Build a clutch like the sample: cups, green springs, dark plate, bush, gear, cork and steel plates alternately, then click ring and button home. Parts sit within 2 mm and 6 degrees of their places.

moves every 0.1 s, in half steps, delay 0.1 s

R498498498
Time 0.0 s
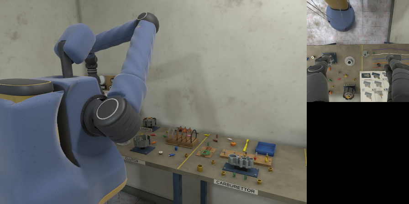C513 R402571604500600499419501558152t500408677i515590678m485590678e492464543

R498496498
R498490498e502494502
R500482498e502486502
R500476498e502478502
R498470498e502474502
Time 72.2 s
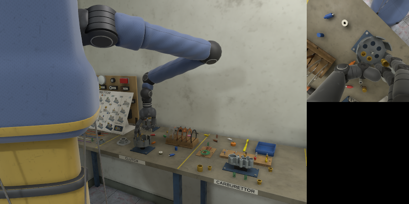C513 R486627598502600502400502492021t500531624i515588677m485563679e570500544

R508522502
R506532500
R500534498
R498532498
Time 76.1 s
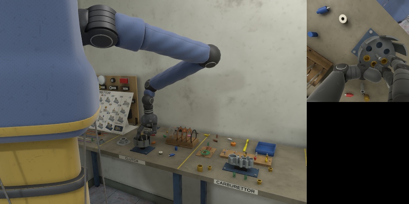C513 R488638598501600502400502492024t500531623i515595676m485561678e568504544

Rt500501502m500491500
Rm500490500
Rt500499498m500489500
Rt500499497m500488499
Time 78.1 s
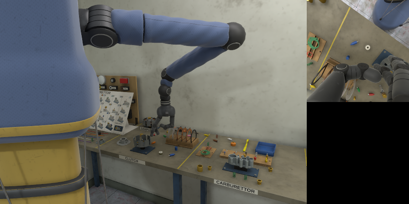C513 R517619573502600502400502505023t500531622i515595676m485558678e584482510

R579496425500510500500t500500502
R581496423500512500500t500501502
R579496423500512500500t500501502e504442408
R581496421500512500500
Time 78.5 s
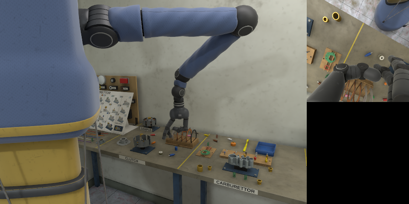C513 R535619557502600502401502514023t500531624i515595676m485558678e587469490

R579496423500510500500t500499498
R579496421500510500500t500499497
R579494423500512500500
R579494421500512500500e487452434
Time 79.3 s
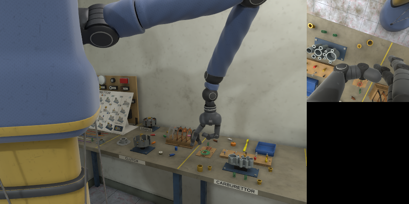C513 R570618524502600502405502530023t500531623i515595676m485558678e584447458

R577494423500510500500t500501502e485474460
R579494423500510498500t500501502e487478466
R577502425500512498500e490488476
R571518431500512500500t500499497e498502490
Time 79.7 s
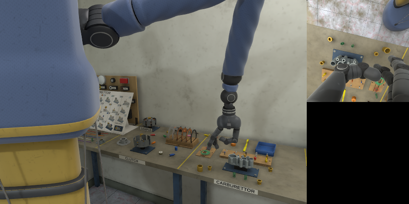C513 R588618508503600502408502538022t500532625i515595676m485558678e580439448

R557544445500508500500
R528574473
R508590494
R498578504e523562556
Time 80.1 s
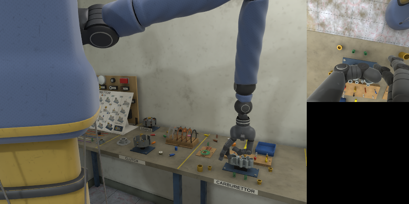C513 R599630498502600502410501543023t500531622i515595676m485558678e581443450

R496552502t500500501
R496522498
R496502498t500501502
Rt500501502
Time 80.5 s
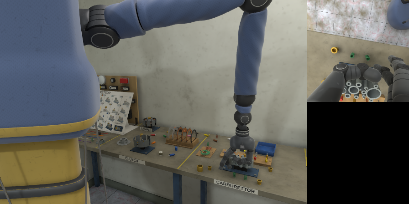C513 R599641498502600501410502543023t500531623i515595676m485558678e584451458

Rt500501502
Rt500500501
Rt500499498
R500498502t500499497
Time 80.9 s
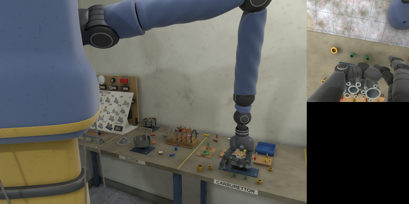C513 R599640498503600501410502543022t500532625i515595676m485558678e584451458

R500498502
hold
hold
R498466500t500500501
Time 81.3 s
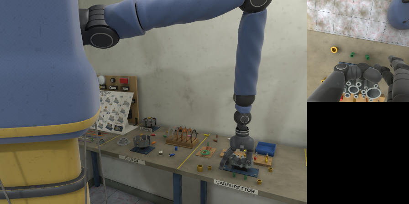C513 R599641499503600501409502543023t500531622i515595676m485558678e584451458

R498432500
R496406498t500500502e479448446
R494400502500498500500t500501502e477448448
R494422518500484500500t500501502e484460474
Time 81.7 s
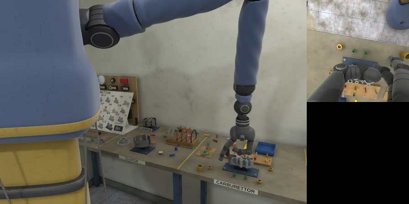C513 R599625499503600502409502542023t500531624i515595676m485558678e581443450

R491452536500466500500e498484508
R491476550498452500500t500499498e507498528
R491488554498444500500t500499497e511506536
R485494556498440502500e513512540
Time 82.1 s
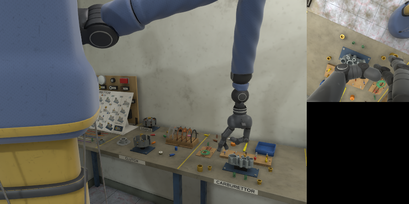C513 R597616507503600502401502516022t500532624i515595676m485558678e579436447

R479496556500440500500
R473496556500440500500
R467498555500440500500t500500501
R465498555500440500500
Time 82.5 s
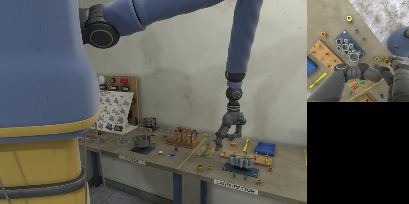C513 R593616519501600503405501470023t500531622i515595676m485558678e581438455

R463498553500440500500t500500502e511524534
R459500549500440500500t500501502e509522528
R455502545500440500500t500501502e509522532
R453504539500442500500
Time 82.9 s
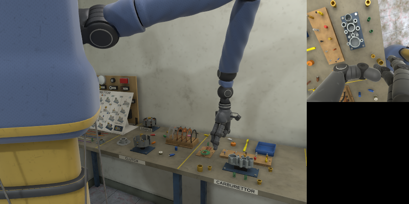C513 R585616530499600503428501430022t500532624i515595676m485558678e583441462

R453506535500442498500t500499497
R455524529500452500500
R462546525500466500500
R478572516502482500500
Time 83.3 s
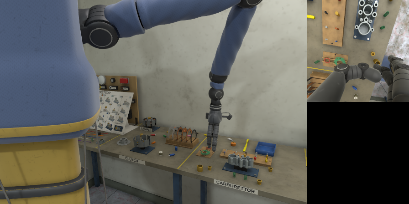C513 R575621537498600502461501408023t500531622i515595676m485558678e585445469

R490588504
R498578498t500500501
R498558496
R498528496t500501502
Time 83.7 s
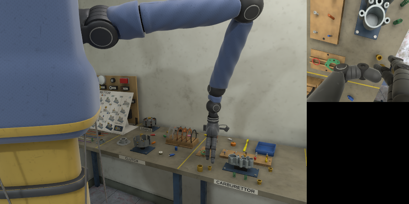C513 R573638539498600503465502406023t500531622i515595676m485558678e587457480

Rt500501502
Rt500501503
Rt500500501
Rt500499498
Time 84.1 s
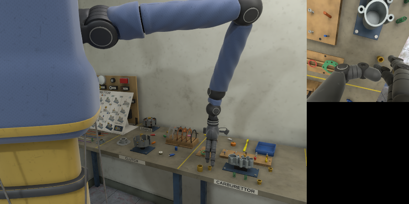C513 R573640539498600503465502406022t500532625i515595676m485558678e587459482

Rt500499496
hold
R498496496
hold
Rt500500501
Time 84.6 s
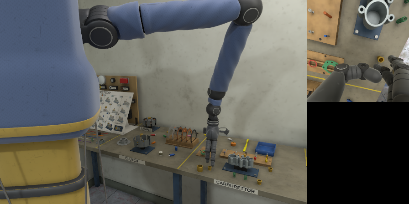C513 R573641539498600503465502406023t500531622i515595676m485558678e587459482

Rt500500502
hold
R498500500t500501502
R498504500t500501502
R500506498
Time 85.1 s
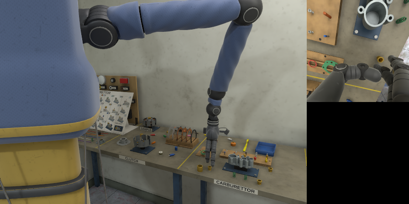C513 R573641539498600503465502406023t500531624i515595676m485558678e587459482

R500506498t500499498
R498508498
R498508498t500499497
R498508500
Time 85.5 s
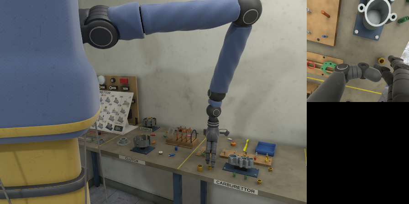C513 R574643539498600503465502406023t500531623i515595676m485558678e587461483

R498508500
R498508498t500500501
R498508498t500500502
R498508498
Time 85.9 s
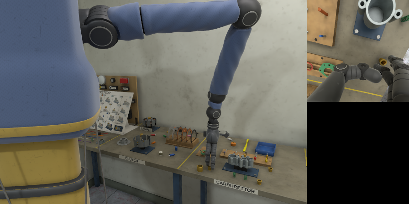C513 R574645539498600503465502406023t500531622i515595676m485558678e587463485

R498506496t500501502
R498506496t500501502
R498496498
Rt500499498
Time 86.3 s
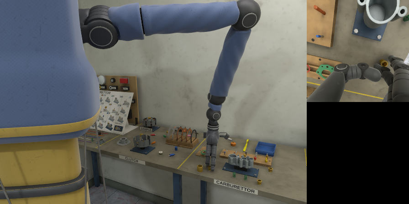C513 R574648539498600503465502406022t500532624i515595676m485558678e587464486

Rt500499497
hold
hold
hold
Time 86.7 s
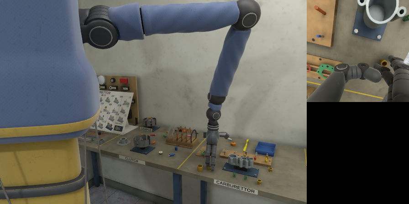C513 R574647539498600503465502406023t500531622i515595676m485558678e587464485

R500494500t500500501
R502492500
Rt500500502
Rt500501502
Rt500501502
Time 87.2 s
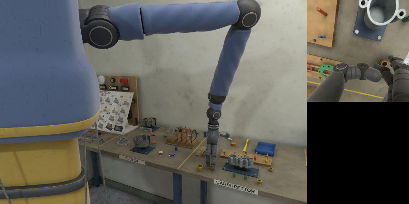C513 R574646539498600503465502406023t500531623i515595676m485558678e587463485

hold
R498498498t500499498
R496502498t500499497
R494504496
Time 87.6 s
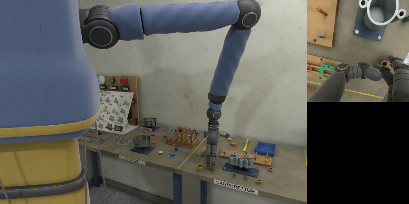C513 R574646539498600503465502406022t500532625i515595676m485558678e587463485

R494506496
R496504498
R496502498
R496500498t500500501
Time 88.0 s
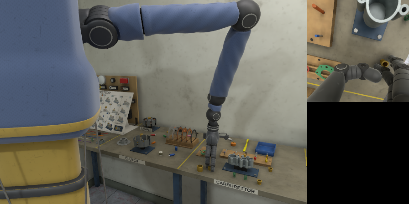C513 R573648539498600503465502406023t500531622i515595676m485558678e587464486

R496500498t500500502m500501500
R498496498m500502499
Rt500501502m500503499
Rt500501501m500502500
Rt500499498m500500501
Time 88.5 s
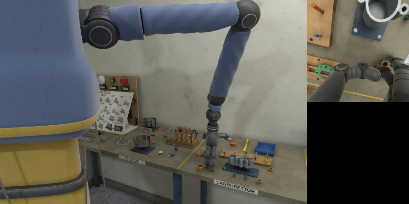C513 R573648538498600503465502406023t500531624i515595676m485559678e587465486

Rt500499497
Rm500499500
R500496500m500499500
R500494500
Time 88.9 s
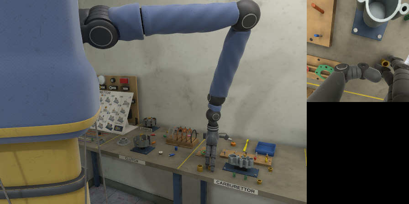C513 R573648538498600503465502406024t500531622i515595676m485559678e587464486

R500494500t500500501
hold
Rt500500502
R498496498t500501502
Rt500501502
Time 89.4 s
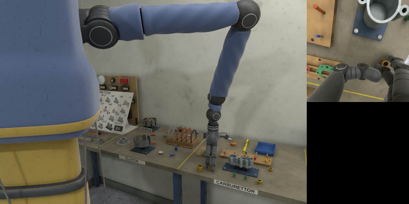C513 R574648539498600503465502406023t500531623i515595676m485559678e587464486

hold
Rt500499498
R498496498t500499497
hold
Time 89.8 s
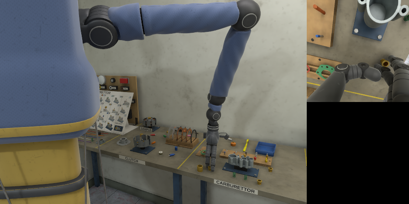C513 R574648539498600503465502406023t500531624i515595676m485559678e587464486

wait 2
Rt500500501
hold
R498496496t500500502
R500496494t500501502
R500498494t500501502
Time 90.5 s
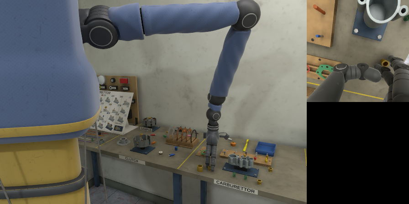C513 R574648539498600503465502406023t500531623i515595676m485559678e587464486

hold
Rt500499497
hold
Ri500491502m500506499
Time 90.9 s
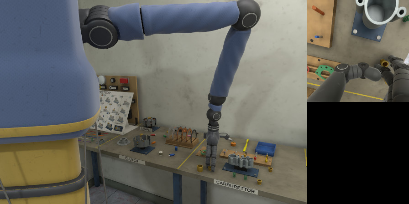C513 R574648538498600503465502406023t500532624i515595676m485559678e587464486

Rm500506500
hold
Rt500500501i500495502m500505500
Ri500492503m500508500
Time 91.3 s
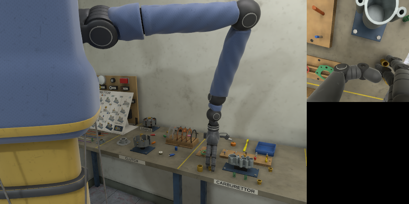C513 R574648538498600503465502406022t500531622i515589677m485562678e587464486

Rt500501502i500490504m500510499
Rt500501502i500488504m500512498
Rt500501503i500486505m500513498
Rt500500501i500484505m500514497
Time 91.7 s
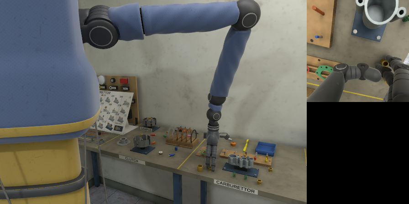C513 R574648538498600503465502406022t500532624i515589678m485563679e587464486

hold
hold
R498494498
R498486498
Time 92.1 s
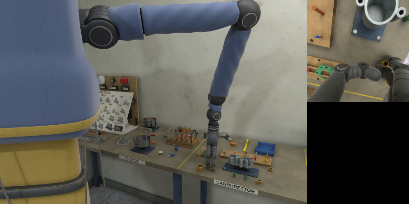C513 R574648538498600503465502406021t500532625i515588678m485563678e587464486

R498460498
R496434500
R482418510
R462418523
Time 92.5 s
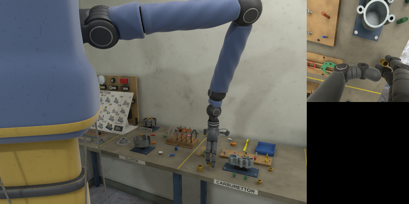C513 R574640538498600503465502406021t500532625i515588678m485563678e587458482

R439442541498502500500
R421470555
R411484562
R409486564500502500500
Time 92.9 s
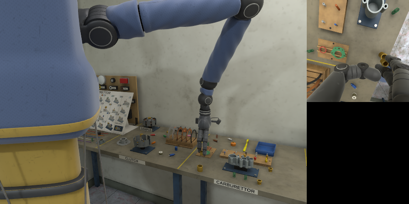C513 R562627546499600503464502407021t500531625i515588678m485563678e587455481

R409486562
R409484558500502500500
R409484558
R411484558500502500500
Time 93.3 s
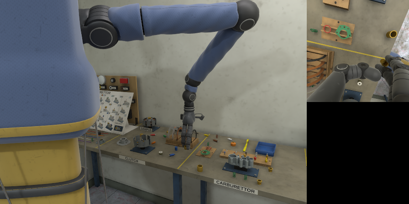C513 R542625560499600503463502407021t500532625i515588678m485563678e587466489

R411484558500504500500
R411484560
R411486560500502500500
R409486558
